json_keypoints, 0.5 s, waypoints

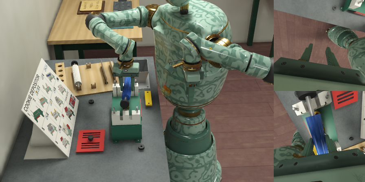R 383 6 202, -1 0 -100, 80 -60 -1, 37. L 312 349 327, -1 1 -100, -52 -85 0, 42. Base. Camera 1083 1223 1125, -44 -71 -56, -84 54 -2
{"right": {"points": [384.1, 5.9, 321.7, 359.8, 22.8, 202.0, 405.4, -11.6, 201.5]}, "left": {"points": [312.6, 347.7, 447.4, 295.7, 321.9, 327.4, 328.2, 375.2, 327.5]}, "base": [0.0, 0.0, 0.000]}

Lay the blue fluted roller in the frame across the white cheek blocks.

{"right": {"points": [385.9, 24.2, 294.9, 365.3, 36.3, 175.2, 403.8, 13.4, 174.6]}, "left": {"points": [312.2, 347.9, 447.5, 295.3, 321.8, 327.5, 328.2, 374.8, 327.5]}, "base": [0.1, -0.3, 0.000]}
